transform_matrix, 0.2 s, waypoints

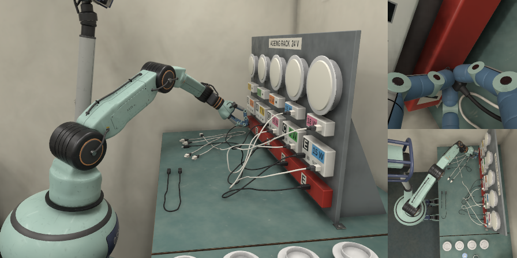R 579 509 867, 79 -6 -61, -61 5 -79, 4, tips 0 -6 141, 11 4 144, -12 4 144. Base. Camera 251 -834 1252, 6 96 -29, 100 -7 -4
matrix: -0.074 -0.612 0.787 0.579 -0.997 0.050 -0.055 0.509 -0.005 -0.789 -0.614 0.867; gripper: 0.004; thumb: 0.000 -0.006 0.141; index: 0.011 0.004 0.144; middle: -0.012 0.004 0.144
base: 0.000 0.000 0.000

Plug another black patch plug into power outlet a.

matrix: -0.075 -0.614 0.785 0.589 -0.997 0.049 -0.057 0.507 -0.004 -0.787 -0.616 0.863; gripper: 0.014; thumb: 0.000 0.007 0.133; index: -0.017 -0.010 0.123; middle: 0.016 -0.009 0.123
base: 0.000 0.000 -0.001
